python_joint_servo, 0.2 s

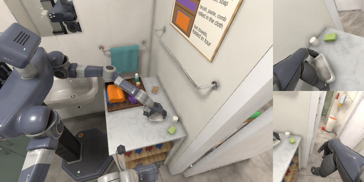R joints 95 81 -76 97 93 -55 20, 487 -420 191, 22 38 -90, 96 -25 13, 34, tips 15 13 125, 15 80 125, 6 43 74, -10 40 66, -21 39 60. L joints -8 76 -83 44 50 -56 45, 653 -98 25, 0 0 -100, -96 26 0, 96, tips 16 12 123, 23 -106 124, 6 -106 126, -10 -40 66, -21 -39 59. Torso joints 511. Base. Camera 404 -550 850, 15 66 -74, 97 -23 -1
right.servo_j([1.650, 1.413, -1.331, 1.691, 1.619, -0.959, 0.344])
right.gripper.move(0.034)
right.move_thumb(0.015, 0.013, 0.125)
right.move_index(0.015, 0.080, 0.125)
right.move_middle(0.006, 0.043, 0.074)
right.move_ring(-0.010, 0.040, 0.066)
right.move_little(-0.021, 0.039, 0.060)
left.servo_j([-0.131, 1.326, -1.447, 0.760, 0.870, -0.972, 0.779])
left.gripper.move(0.096)
left.move_thumb(0.016, 0.012, 0.123)
left.move_index(0.023, -0.106, 0.124)
left.move_middle(0.006, -0.106, 0.126)
left.move_ring(-0.010, -0.040, 0.066)
left.move_little(-0.021, -0.039, 0.059)
torso.move(0.511)
base.move(0.000, 0.000, 0.000)

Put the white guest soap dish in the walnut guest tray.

right.gripper.move(0.033)
right.move_middle(0.006, 0.043, 0.075)
left.gripper.move(0.084)
left.move_thumb(0.015, 0.002, 0.125)
left.move_index(0.023, -0.095, 0.125)
left.move_middle(0.006, -0.094, 0.126)
left.move_ring(-0.010, -0.040, 0.065)
